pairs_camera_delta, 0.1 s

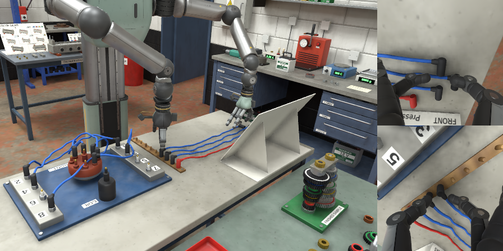R -110 72 1286, -6 91 42, -17 -42 89, 28, tips 0 -24 145, 23 102 130, 0 22 146, -23 103 129. L 281 -15 1626, -6 92 39, 73 -23 64, 31, tips 0 25 129, 23 -100 131, 0 -23 131, -23 -102 129. Base. Camera 672, 6 -91 -41

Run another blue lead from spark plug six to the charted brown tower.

R: position x=+0 y=+2 z=+1 rotation rx=+0.0 ry=-0.3 rz=-0.1 grip=-1 thumb thumb_x=+0 thumb_y=+1 thumb_z=+0 index index_x=+0 index_y=+0 index_z=+0 middle middle_x=+0 middle_y=-1 middle_z=+0 ring ring_x=+0 ring_y=+0 ring_z=+0 | L: position x=+0 y=+3 z=+2 rotation rx=+0.0 ry=-0.5 rz=-0.2 grip=-1 thumb thumb_x=+0 thumb_y=-2 thumb_z=+0 index index_x=+0 index_y=-4 index_z=-4 middle middle_x=+0 middle_y=+1 middle_z=+0 ring ring_x=+0 ring_y=+0 ring_z=+0 | base forward=+0 left=+0 turn_left=+0.0
